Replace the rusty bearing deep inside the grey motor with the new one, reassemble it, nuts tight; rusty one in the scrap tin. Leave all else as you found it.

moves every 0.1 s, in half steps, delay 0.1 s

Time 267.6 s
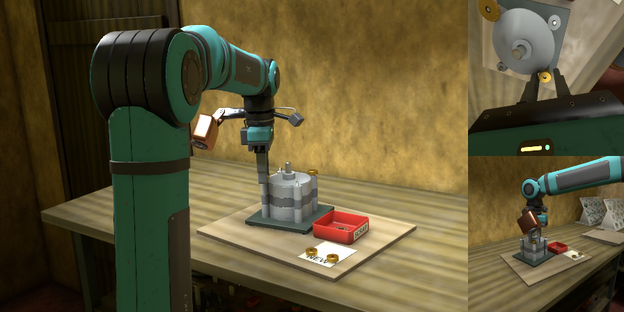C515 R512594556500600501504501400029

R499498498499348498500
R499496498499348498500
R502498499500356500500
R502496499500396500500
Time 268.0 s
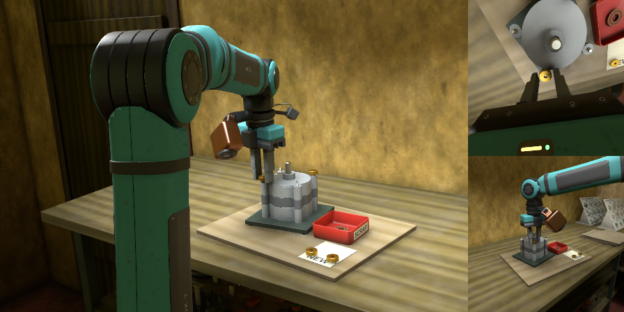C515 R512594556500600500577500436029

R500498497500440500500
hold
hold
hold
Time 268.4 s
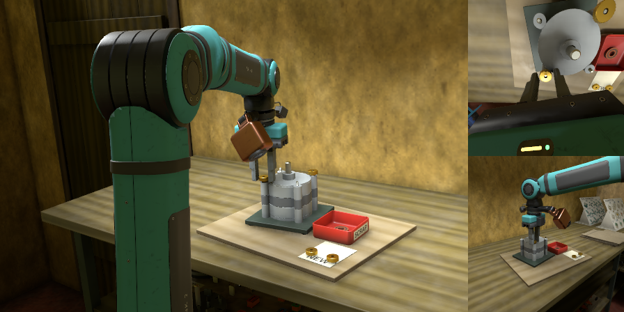C515 R512594556500600500591500458029

hold
R502496499500516500471
R502496499500536500500
R500498497500574500500
R500498497500610500500
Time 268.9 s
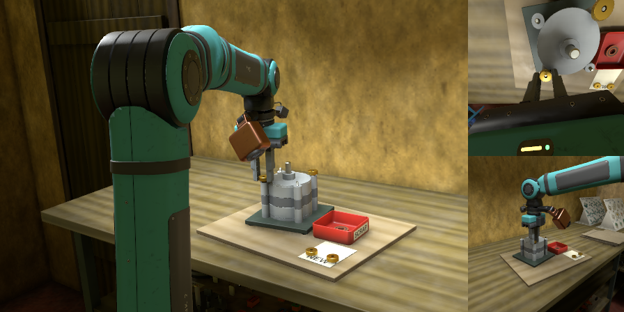C515 R512594556500600500586500449022

R500498497500636500500
R500498497500648500500
R500498497500650500500
R502498496500652500500
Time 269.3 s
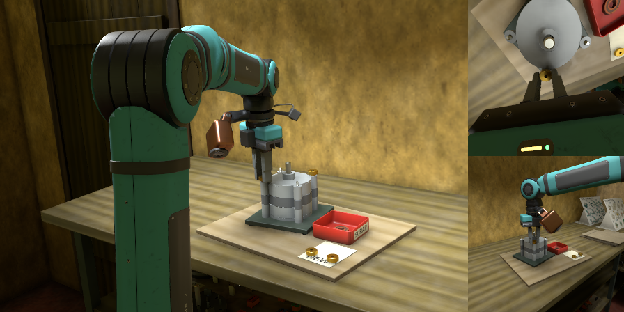C515 R512594556500600500531500405022

R502498496500652500500
R502498496500652500500
R503498495500652500500
R502498493500652500500
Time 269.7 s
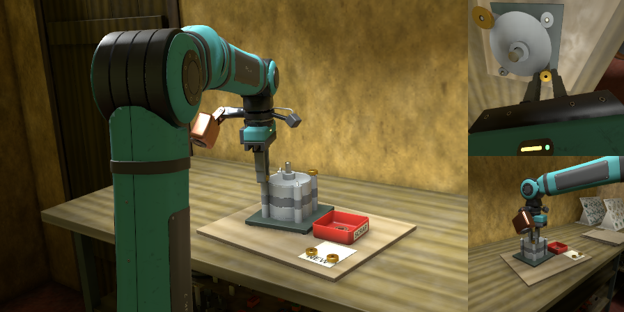C515 R512594557500600500451500413022

R502498493500654500500
R502498493500654500500
R501498492500652500500
R501498492500652500500
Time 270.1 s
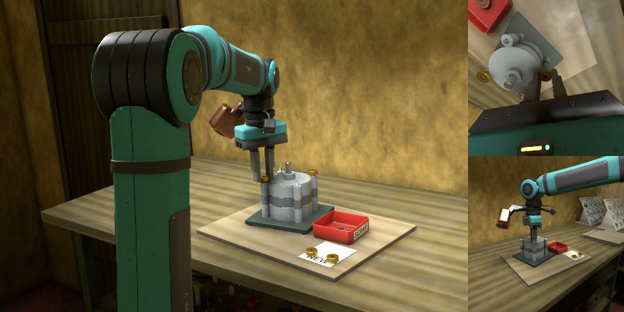C515 R512594557500600500402500479022

R499498493500652500500
R499498493500652500500
R498498491498652501500
R498498491498652501500
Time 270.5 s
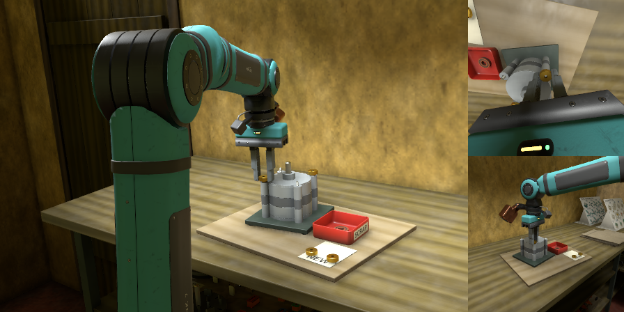C515 R512594557500600501419500558022

R498498491498652501500
R496498493498652501500
R498498494498654501500
R498498494501654502500
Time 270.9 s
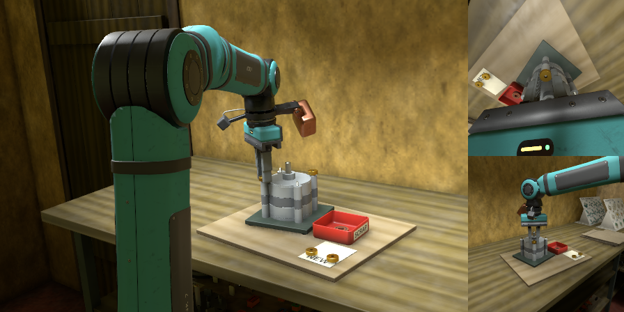C515 R513594556501600500489500599022

R496498495501652502500
R496498495501652502500
R496498495498652501500
R497498497498652501500
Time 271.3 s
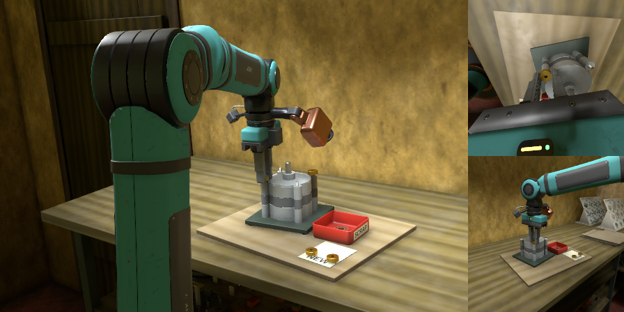C515 R512594556500600501566499575022

R497498497498652501500
R497498497500644503500
R499498498501606502500
R499498498501560502500
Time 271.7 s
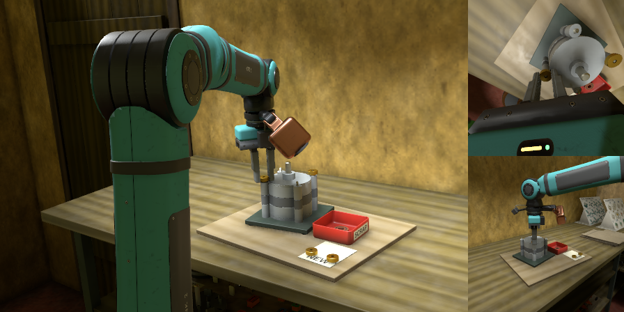C515 R512594556501600500599499512022

hold
hold
hold
hold
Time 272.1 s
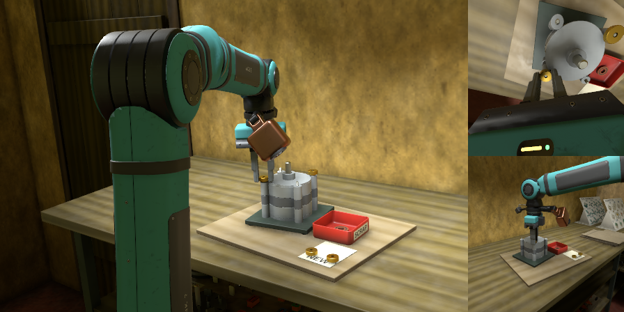C515 R512594556501600500599500486022

R499498498500486500510
R499498498500466500508
R499498498501426502500
R500496497501390502500
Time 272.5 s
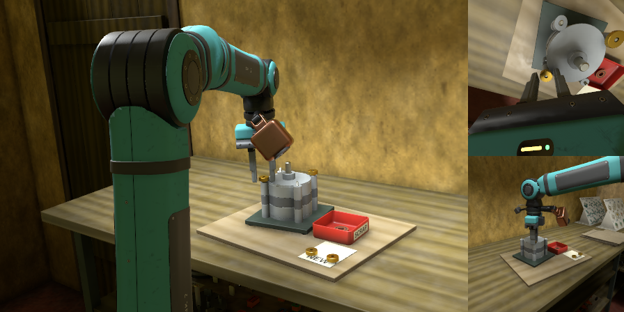C515 R512594556501600500600499496030

R500496497500366500500
R500496497500354500500
R500498497500350500500
R500498497500348500500
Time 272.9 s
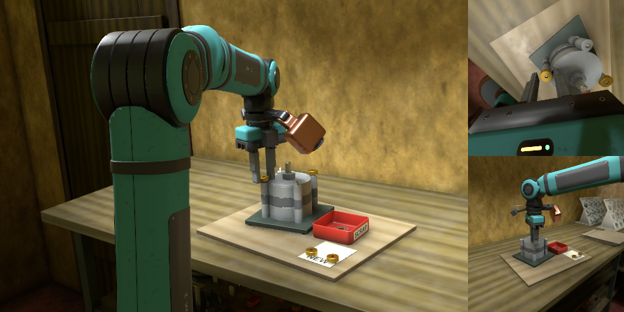C515 R512594556500600500571500570030

R500498497502348499500
R499498498502348499500
R499498498502350499500
R500496497500350500500
